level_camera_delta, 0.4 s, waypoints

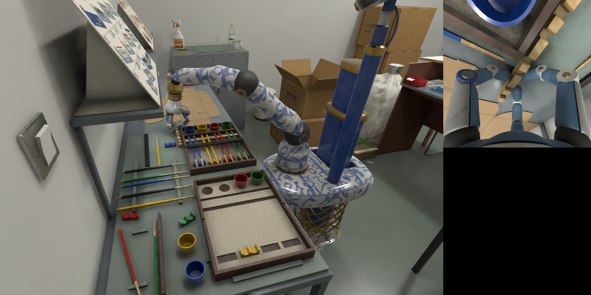R -226 552 1027, -11 99 -3, -96 -11 -26, 27, tips 0 -21 133, 18 11 133, -19 11 133. Base. Camera 569, 0 54 84, 100 0 0

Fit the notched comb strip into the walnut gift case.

R500500500500500500488t500507500i494496500m506496500 B500500500
